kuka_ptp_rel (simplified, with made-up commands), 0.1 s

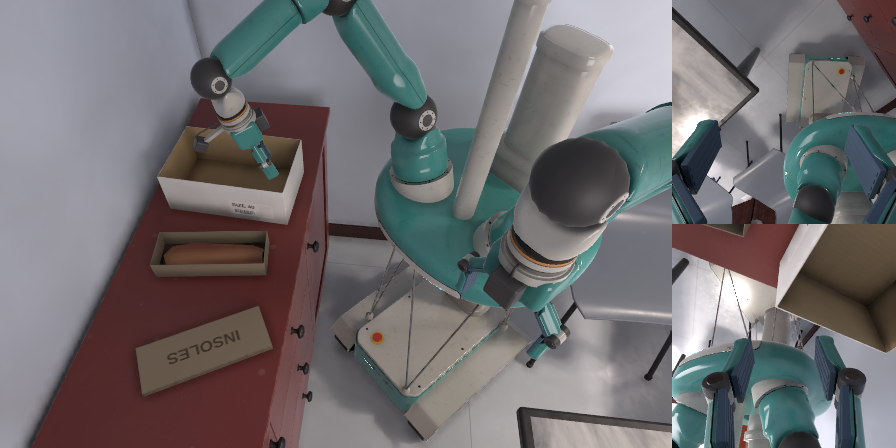R joints 7 18 94 -13 84 18, 405 -292 206, -28 15 -95, -33 -94 -5, 51. L joints -8 11 66 -20 105 3, 428 291 403, 0 0 -100, 0 -100 0, 96. Torso joints 506. Camera 744 375 910, -39 -49 -78, -78 62 0

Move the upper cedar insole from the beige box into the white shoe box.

R: PTP_REL {A1 0.17, A2 4.66, A3 -3.58, A4 1.66, A5 0.74, A6 2.62}
